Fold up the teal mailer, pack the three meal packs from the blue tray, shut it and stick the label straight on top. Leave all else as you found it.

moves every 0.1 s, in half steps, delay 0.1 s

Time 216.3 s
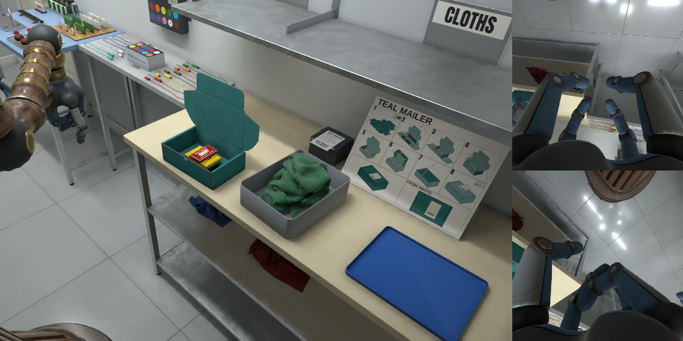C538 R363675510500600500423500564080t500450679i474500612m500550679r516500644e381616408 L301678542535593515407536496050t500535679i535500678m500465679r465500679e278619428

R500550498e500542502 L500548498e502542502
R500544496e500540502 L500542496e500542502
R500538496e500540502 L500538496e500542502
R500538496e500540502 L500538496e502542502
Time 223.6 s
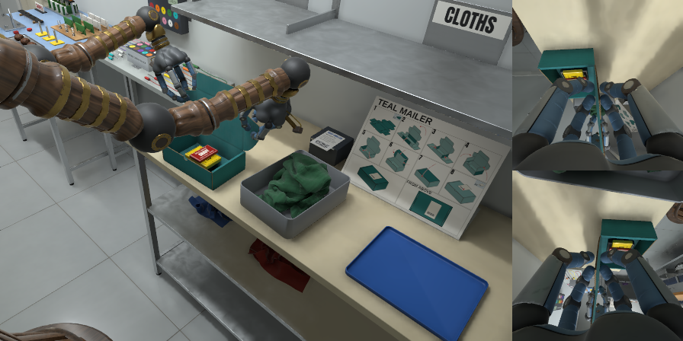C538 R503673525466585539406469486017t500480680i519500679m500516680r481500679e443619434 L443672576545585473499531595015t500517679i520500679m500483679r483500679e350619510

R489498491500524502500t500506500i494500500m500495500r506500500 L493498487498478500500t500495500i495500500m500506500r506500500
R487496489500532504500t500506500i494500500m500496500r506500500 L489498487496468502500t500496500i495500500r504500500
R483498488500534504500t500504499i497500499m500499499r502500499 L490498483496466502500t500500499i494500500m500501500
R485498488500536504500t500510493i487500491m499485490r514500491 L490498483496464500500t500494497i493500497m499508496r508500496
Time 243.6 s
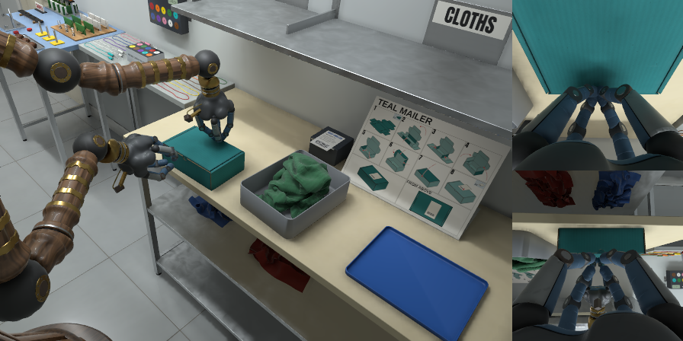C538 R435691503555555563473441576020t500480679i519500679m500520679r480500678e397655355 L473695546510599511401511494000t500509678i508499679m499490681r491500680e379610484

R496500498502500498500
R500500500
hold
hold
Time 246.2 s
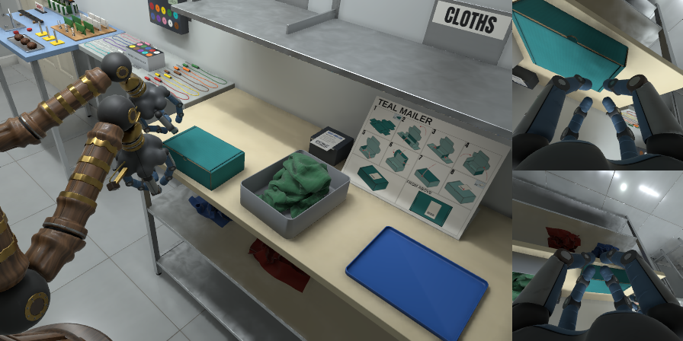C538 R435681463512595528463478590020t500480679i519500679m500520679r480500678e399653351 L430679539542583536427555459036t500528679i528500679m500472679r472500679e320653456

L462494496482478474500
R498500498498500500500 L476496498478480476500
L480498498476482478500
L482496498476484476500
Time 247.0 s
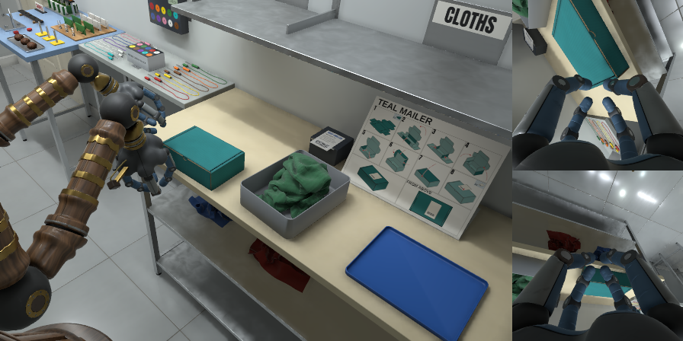C538 R435681462512596526463480591020t500480679i519500679m500520679r480500678e399654352 L421677538564574523467553422036t500528679i528500679m500472679r472500679e303655455

L484498498476484476500
L484500496476484476500
L482498496476482476500
L482496498476482476500
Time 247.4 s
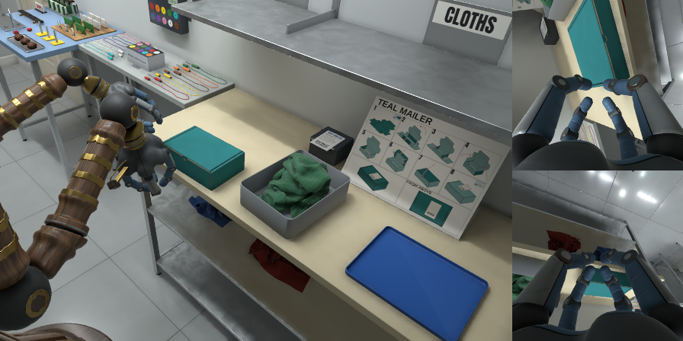C538 R435681462512596526463480591020t500480679i519500679m500520679r480500678e399654352 L418677537573565519487541410036t500528679i528500679m500472679r472500679e294656454

L482498498476484478500
L482498496476484478500
L484498496476484476500
L484498496476484476500
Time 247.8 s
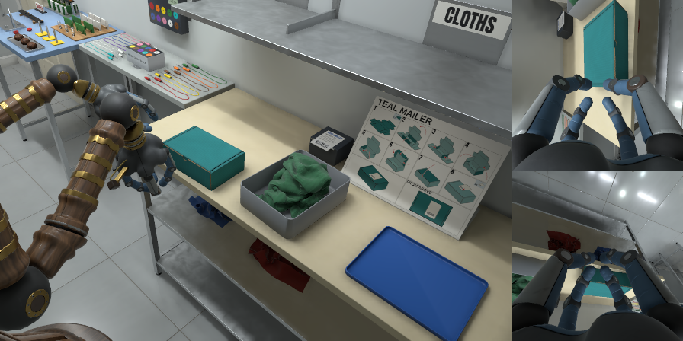C538 R435681462512596526463480591020t500480679i519500679m500520679r480500678e399654352 L416676537581556518503526404036t500528679i528500679m500472679r472500679e286656452

L484498496476484476500
L482500496476482476500e456496494
L484498494476482476500
L484498494476484476500
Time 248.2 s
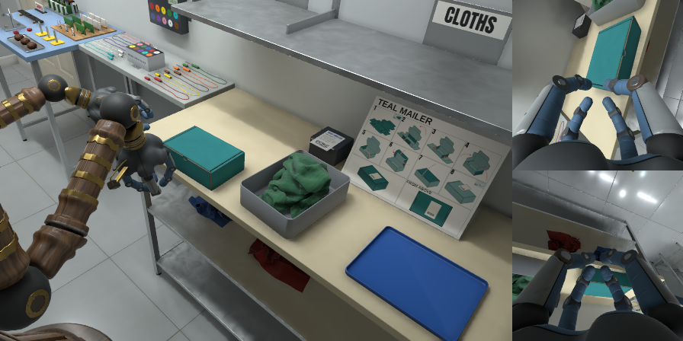C538 R435681462512596526463480591020t500480679i519500679m500520679r480500678e399654352 L412676536588543520520503402036t500528679i528500679m500472679r472500679e277655450

L484498496476484478500
L484498496478484478500
L486498495480484478500
L488498497484488482500
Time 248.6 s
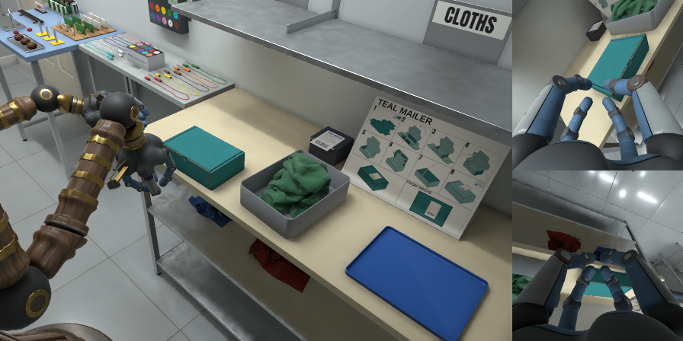C538 R435681462512596526463480591020t500480679i519500679m500520679r480500678e399654352 L410675536591534524530485406036t500528679i528500679m500472679r472500679e270653447

L492498495489492489500
hold
hold
hold
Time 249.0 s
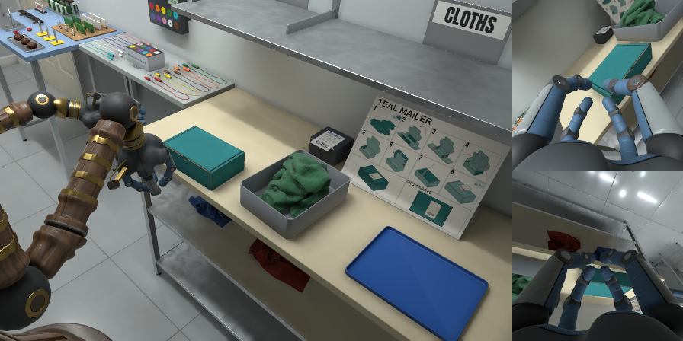C538 R435681462512596526463480591020t500480679i519500679m500520679r480500678e399654352 L409675536592530526533479408036t500528679i528500679m500472679r472500679e269653446

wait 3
R498498496
hold
R498498498
hold
hold
Lt500502500i499500500m500508500
Lm500516492
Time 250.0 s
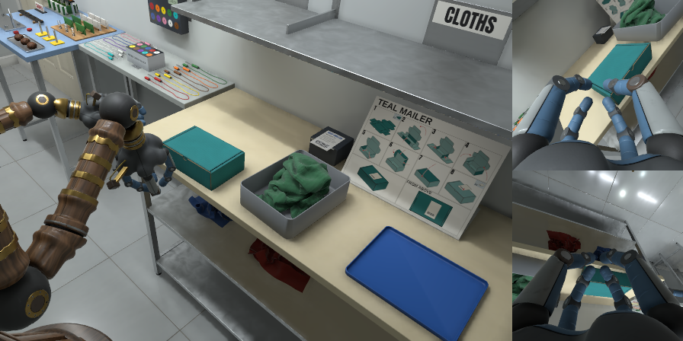C538 R435681462512596526463480591020t500480679i519500679m500520679r480500678e399654352 L409675536592530526533479408036t500528679i528500679m500472679r472500679e269653446

Lm500516492
Lm500516491
Lm500515490
Lm500514490
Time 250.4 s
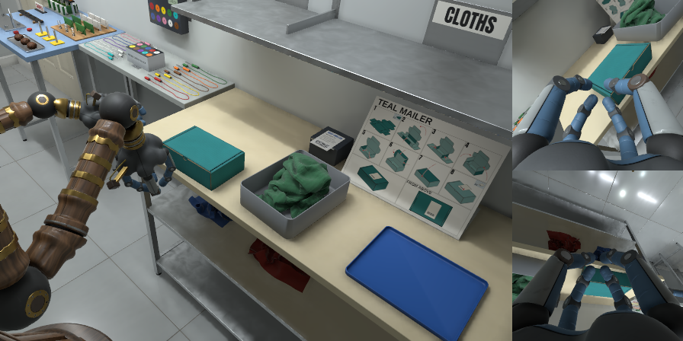C538 R435681462512596526463480591020t500480679i519500679m500520679r480500678e399654352 L409675536592530526533479408018t500530679i527500679m500492670r472500679e269653446

Lm500514489
Lm500513488
Lm500512488
Lm500512487
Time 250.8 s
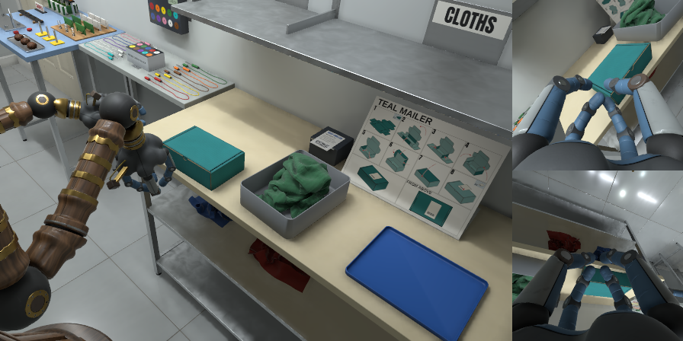C538 R435681462512596526463480591020t500480679i519500679m500520679r480500678e399654352 L409675536592530526533479408001t500530679i527500679m500509656r472500679e269653446

Lm500511487
Lm500510486
R498498498 Lm500509486
R498488498e502488500 L498488500m500506488e500490504
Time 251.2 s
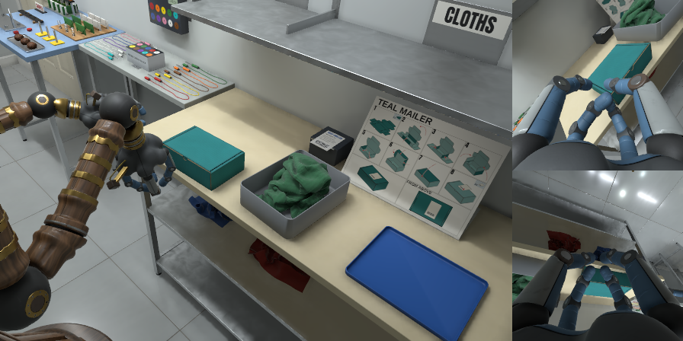C538 R435681462512596526463480591020t500480679i519500679m500520679r480500678e399654352 L409675536592530526533479408000t500530679i527500679m500522640r472500679e269653446

R498472498e502472500 L498472500m500504491e500472504
R498458498e500460502 L498458498m500502493e502460500
R500454498e500458504 L498452498m500501494e504458500
R500456498e500458504 L500454498m500500494e502458500
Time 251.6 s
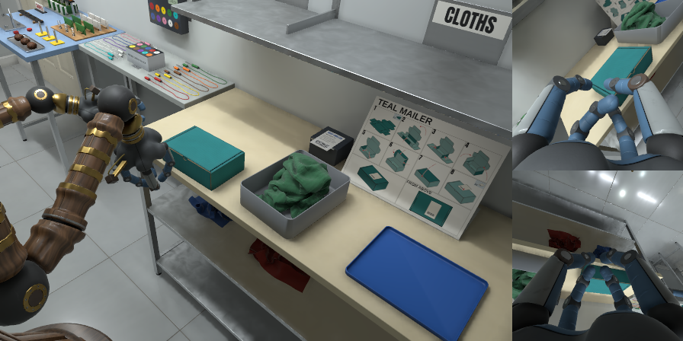C538 R435673462512596526463480591020t500480679i519500679m500520679r480500678e399646352 L409667536592530525533479408000t500530679i527500679m500527627r472500679e269646446

R498464498e500460500 L500464498m500500495e502460502
R498480498e500474498 L498480498m500499495e502476500
L498494498m500499495
Lm500499495
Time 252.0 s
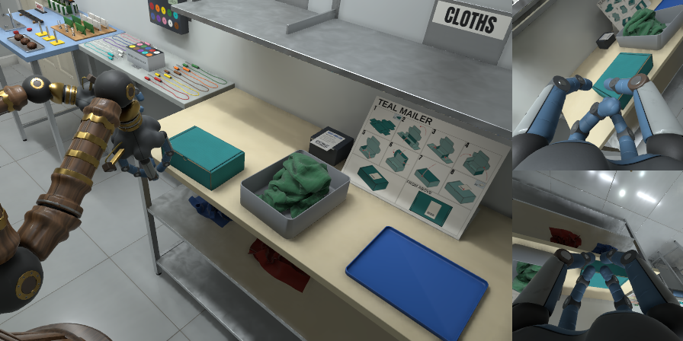C538 R435669462512596526463480591020t500480679i519500679m500520679r480500678e399641351 L409662536592531526533479408000t500530679i527500679m500527620r472500679e269640446

Lm500499494
Lm500499495
hold
B503499500
B510495499
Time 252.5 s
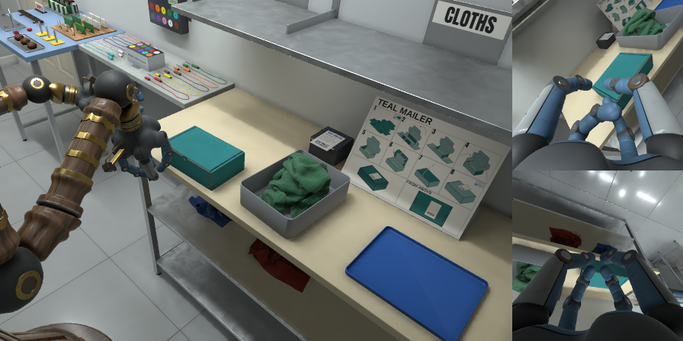C538 R435668462512596526463480591020t500480679i519500679m500520679r480500678e400641351 L409662536592530526533479408000t500530679i527500679m500526614r472500679e269640446

R502500500 B520490499
B530485498
B538481498
B544478497
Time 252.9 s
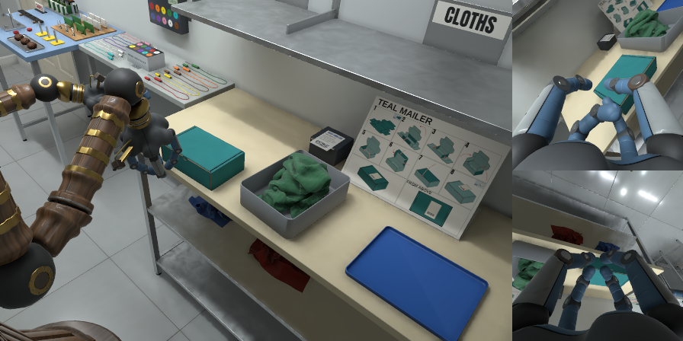C538 R444668466512596526463480591020t500480679i519500679m500520679r480500678e412641357 L419662540592530525532479408000t500530679i527500679m500526613r472500679e282640452

B549476497
B552475497
B552474497
B550475497
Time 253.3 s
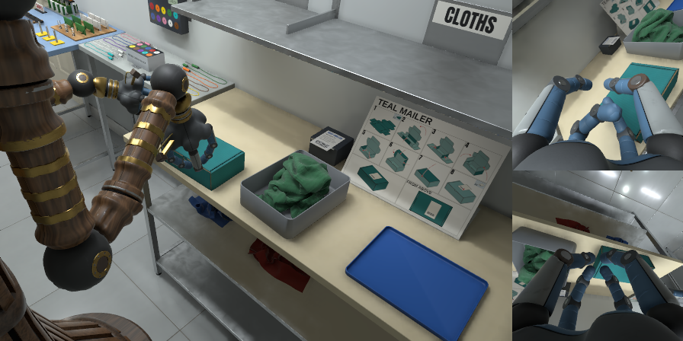C538 R468669475512596526464480591020t500480679i519500679m500520679r480500678e434641366 L443662550592530524531479407000t500530679i527500679m500526613r472500679e305640463

B548476497
B544479497
B537481497
B529485498
